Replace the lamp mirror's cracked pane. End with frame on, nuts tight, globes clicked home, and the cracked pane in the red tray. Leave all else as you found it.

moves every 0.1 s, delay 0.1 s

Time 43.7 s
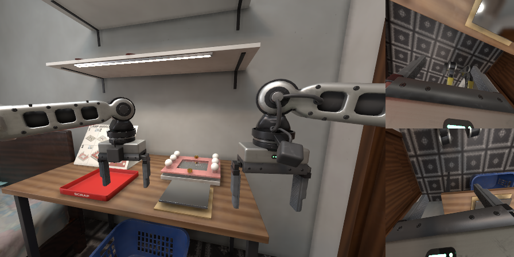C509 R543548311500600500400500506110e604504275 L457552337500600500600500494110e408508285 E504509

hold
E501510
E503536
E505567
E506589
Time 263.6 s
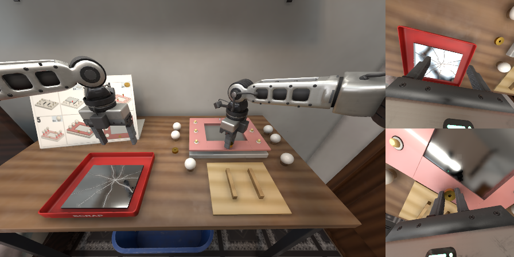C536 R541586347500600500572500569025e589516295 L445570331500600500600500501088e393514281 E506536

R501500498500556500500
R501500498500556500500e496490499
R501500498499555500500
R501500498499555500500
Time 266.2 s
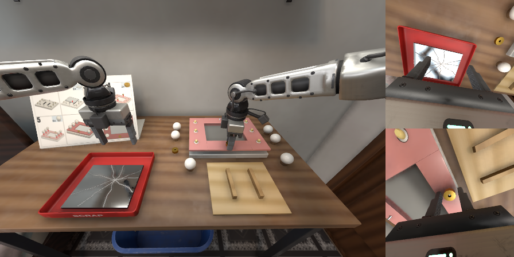C536 R542586347500600500491500400038e584507294 L445569331500600500600500501088e393514281 E506536

R500500500500445500500
R500500500500445500500
R500500500500445500500
R500500500500445500500e502504501
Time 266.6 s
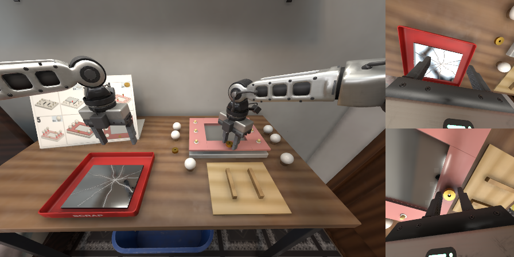C536 R542586347500600500566500425038e587511294 L445569331500600500600500501088e393514281 E506536

R500500500500444500500
R500500500500444500500
R500501500500445500500
R500500500500445500500
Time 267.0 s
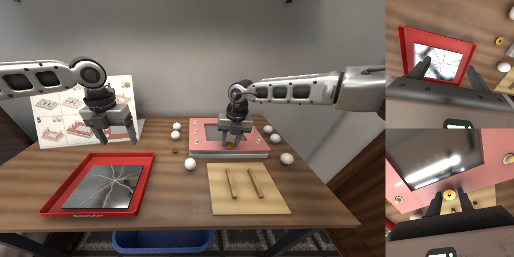C536 R542586347500600500600500498038e588514295 L445570331500600500600500501088e393514281 E506535

R500500500500445500500
R500500500500445500500
R500500500500445500500
R500500500500444500500e501503500
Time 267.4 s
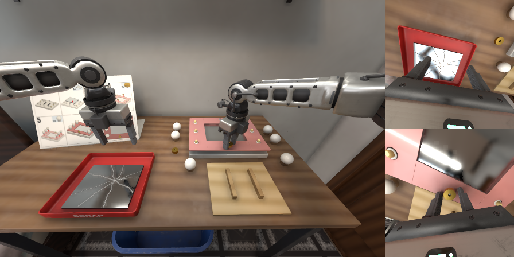C536 R542586347500600500570500571038e590517295 L445570331500600500600500501088e393514281 E506536

R500500500500444500500
R500500500500445500500
R500500500500445500500
R500500500500445500500
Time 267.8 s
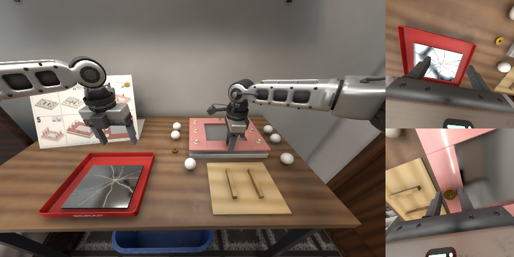C536 R542586347500600500496500600038e590519295 L445570331500600500600500501088e393514281 E506536

R500500500500445500500
R500501500500445499500e500502500
R500500500500444499500
R499499500500444500500
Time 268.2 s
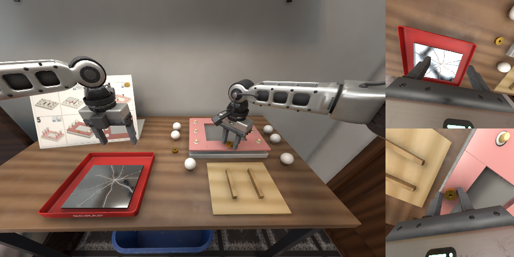C536 R542586347500600500424500565038e591521295 L445569331500600500600500501088e393514281 E506535

R500500500499445500500
R500501500499445500500
R500500500500445500500
R501500500500457500500e500498500
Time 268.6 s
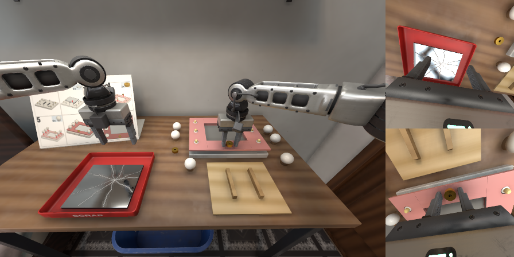C536 R542586347500600500401500489038e591523295 L445569331500600500600500501088e393514281 E506536

R500500500500478500500
hold
hold
hold
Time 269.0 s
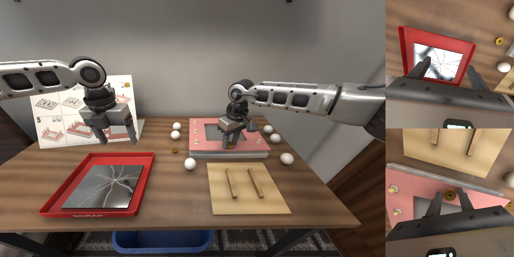C536 R542586347500600500413500451038e591522295 L445570331500600500600500501088e393514281 E506535

R500500500500500500478
hold
hold
hold
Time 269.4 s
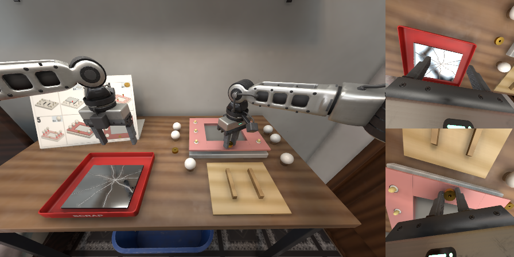C536 R542586347500600500413500451027e591522295 L445570331500600500600500501088e393514281 E506536

R500500500500513500500
R500500500500535500500
R500500500500550500500
R500500500500554500500
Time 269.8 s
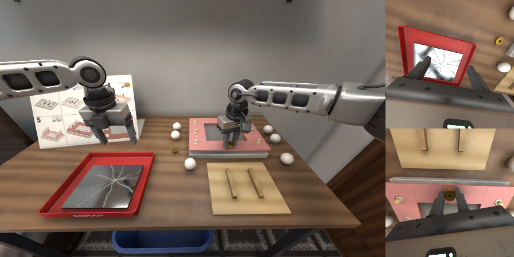C536 R542586347500600500402500482027e591522295 L445570331500600500600500501088e393514281 E506536

R501500500500555500500
R501500500500556500500
R501500500500556500500
R501500500500555500500e499493499
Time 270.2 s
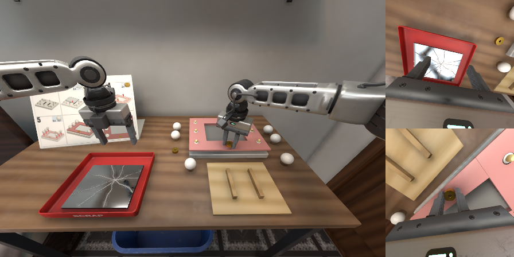C536 R541586347500600500420500560027e591521295 L445570331500600500600500501088e393514281 E506536

R501500500500555500500
R501500500500556500500
R502500500500556500500
R502500499500556500500
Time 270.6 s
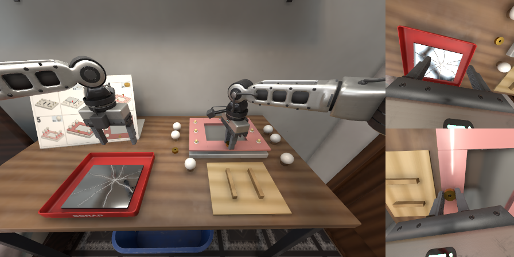C536 R541586347500600500489500599027e590519295 L445570331500600500600500501088e393514281 E506536

R502500499500556499500
R502500499500555499500
R500500499500555500500e498492499
R500500500500556500500
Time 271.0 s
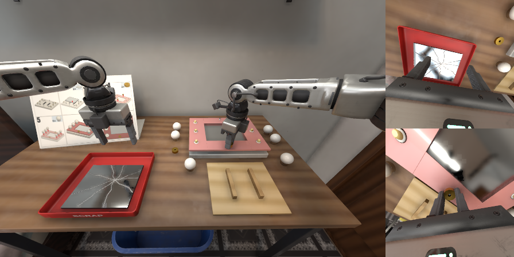C536 R542586347500600500565500576025e590518295 L445569331500600500600500501088e393514281 E506536

R500500500500556500500
R500500500500555500500
R501500500500555500500
R501500500500555500500e496491499
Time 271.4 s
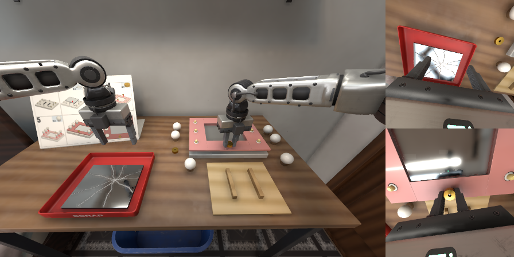C536 R542586347500600500600500505025e589515295 L445570331500600500600500501088e393514281 E506536

R501500500500556500500
R501500500500556500500
R501500500500556500500
R501500500500555500500
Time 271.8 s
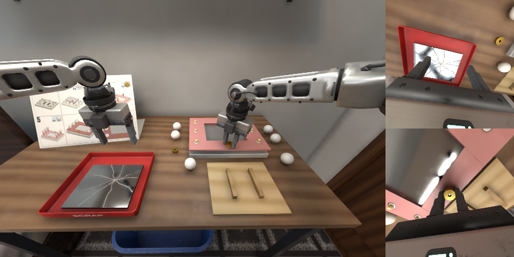C536 R541586347500600500571500430025e587511294 L445569331500600500600500501088e393514281 E506536

R501500500500555500500
R501500499500556500500
R501500499500556500500
R501500499500555500500e493488498
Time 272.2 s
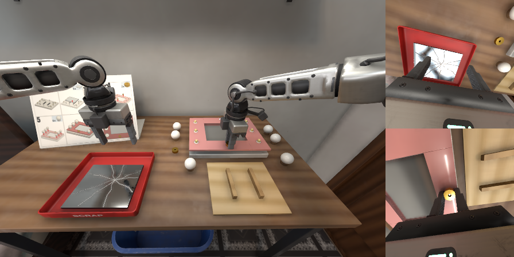C536 R541586347500600500497500400025e585509294 L445569331500600500600500501088e393514281 E506536

R501500499500543500500
R501500499500522500500
hold
hold
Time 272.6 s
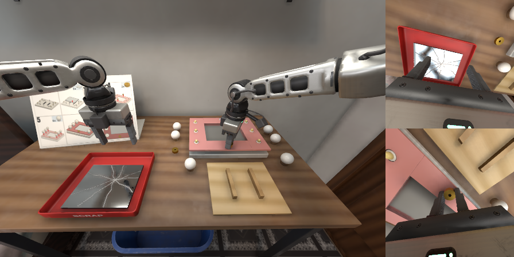C536 R541586347500600500450500414025e583505294 L445569331500600500600500501088e393514281 E506536

R501500499500499500513
hold
hold
R500500500500500500500
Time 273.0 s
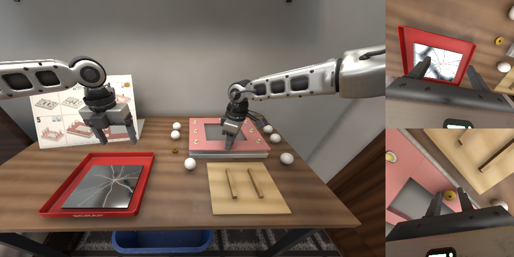C536 R542586347500600500450500413038e583505294 L445569331500600500600500501088e393514281 E506536

R500500500500496500500
R500500500500477500500
R500500500500456500500
R500500500500446500500
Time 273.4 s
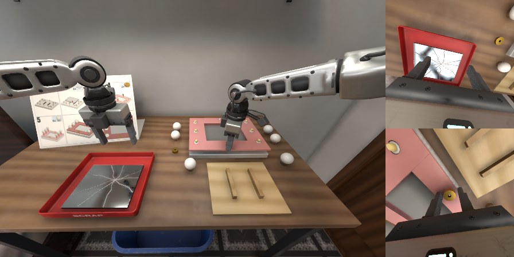C536 R542586347500600500471500404038e584506294 L445569331500600500600500501088e393514281 E506536

R500500500500444500500
R500500500500443500500
R500500500500443500500
R500500500500444500500
